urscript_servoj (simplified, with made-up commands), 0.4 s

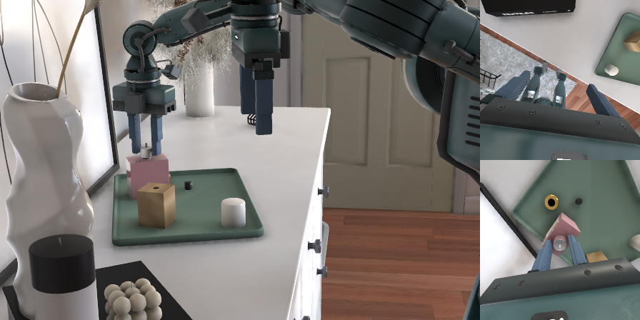R joints -58 142 18 56 -39 69 113, 551 -475 1060, 0 -2 -100, -86 52 -1, 32. L joints 117 7 -91 82 -64 96 -104, 415 -38 1217, 0 0 -100, 0 -100 0, 110. Torso joints 472. Base. Camera 598 1008 1467, -14 -95 -28, -99 16 -2
right: servoj([-1.0179, 2.4715, 0.3218, 0.9815, -0.6843, 1.2036, 1.9716])
right: rq_move(181)
left: servoj([2.0339, 0.1229, -1.5814, 1.4344, -1.1202, 1.6752, -1.8066])
left: rq_move(0)
set_torso([0.472])
set_base([0.000, 0.000, 0.0000])

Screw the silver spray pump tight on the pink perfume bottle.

right: servoj([-1.0212, 2.4610, 0.3410, 0.9860, -0.7058, 1.2036, 1.8410])
right: rq_move(170)
set_base([0.000, 0.000, 0.0003])
